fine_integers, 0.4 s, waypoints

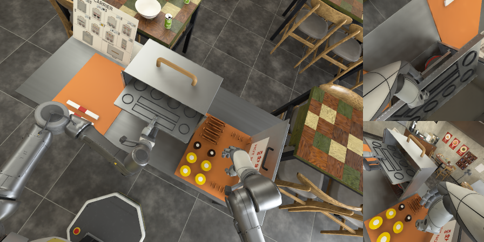R 654 -313 368, 0 0 -100, 89 46 0, 40, tips 14 23 134, 25 78 135, 6 79 135, -12 79 131. L 700 41 261, 99 7 8, -7 -12 99, 0, tips 17 -42 132, 24 -57 134, 5 -55 134, -11 -53 129. Base. Camera 430 -89 1077, 37 2 -93, 48 -86 17
65376,-31342,36812,-16386,-26786,-16,3957,1402,2282,13400,2526,7830,13499,599,7888,13537,-1168,7904,13131,70006,4084,26086,11985,11484,13892,0,1733,-4177,13162,2441,-5674,13448,536,-5545,13375,-1141,-5292,12935,0,0,0

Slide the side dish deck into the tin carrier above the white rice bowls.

65342,-31342,36835,-16382,-26780,-17,3932,1398,2327,13404,2493,7819,13494,556,7870,13518,-1148,7877,13135,76770,4339,25988,11975,11399,13868,0,1131,-7067,11665,1977,-3279,12067,537,-4838,12974,-1064,-4744,12733,-3,1,3
